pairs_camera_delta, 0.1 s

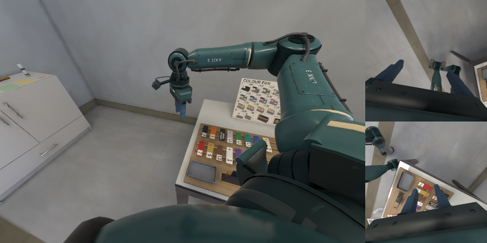R -10 -39 526, 0 75 66, -40 -60 69, 41. L -493 138 165, 0 75 66, 82 -37 43, 110. Base. Head -35 41. Camera 613, 0 -75 -66

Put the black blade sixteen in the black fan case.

R: position x=+36 y=+0 z=+49 rotation rx=+0.0 ry=+16.2 rz=+14.2 | L: position x=+0 y=+0 z=+0 | base forward=+0 left=+0 turn_left=+0.0
